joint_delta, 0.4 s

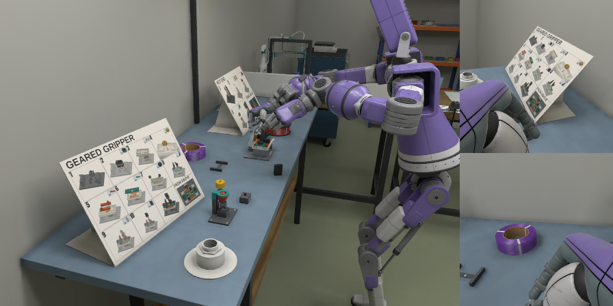R joints 96 20 -86 82 -134 43 -90, 618 93 102, 5 59 -81, 100 -4 3, 0, tips 15 38 125, 16 56 125, 7 45 62, -10 43 55. L joints 102 87 -78 131 38 -75 135, 498 372 227, 67 -24 -71, -35 -94 0, 16, tips 14 -25 124, 15 -69 125, 6 -44 74, -10 -40 66. Torso joints 474. Base. Camera 241 1611 657, 28 -88 -39, -95 -31 0

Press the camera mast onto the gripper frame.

R507507502510510508496510t500490500i499510500m500500502r500499503 L500500500500500500500499t500500500i500501500m500500500r500500500 B500500500
